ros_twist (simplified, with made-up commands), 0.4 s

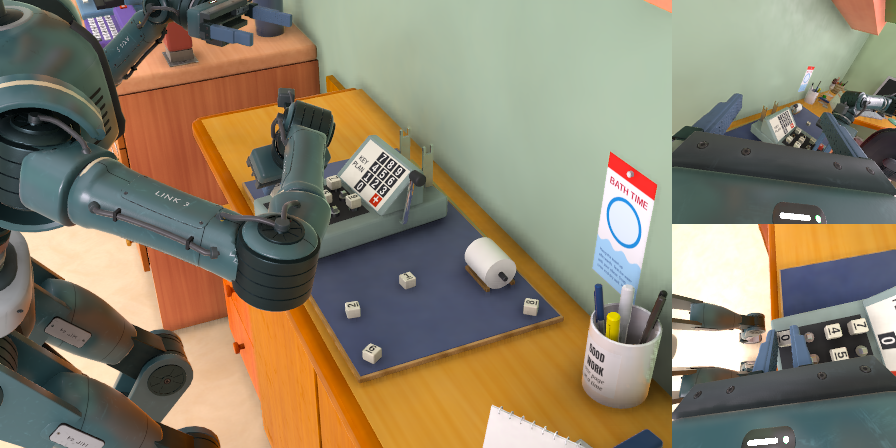R 375 -19 857, -10 65 -75, 99 15 0, 18. L 426 172 1039, 68 -73 -7, -73 -68 7, 110. Base. Camera 127 -1144 1524, 25 80 -55, 95 -32 -4

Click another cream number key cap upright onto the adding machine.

right_twist: {linear: {x: 0.001, y: 0.000, z: -0.007}, angular: {x: 0.00, y: 0.00, z: 0.00}}
right_gripper: {position: 0.010}
left_twist: {linear: {x: 0.000, y: 0.000, z: 0.000}, angular: {x: 0.00, y: 0.00, z: 0.00}}
left_gripper: {position: 0.110}
cmd_vel: {linear: {x: 0.000, y: 0.000}, angular: {z: 0.000}}
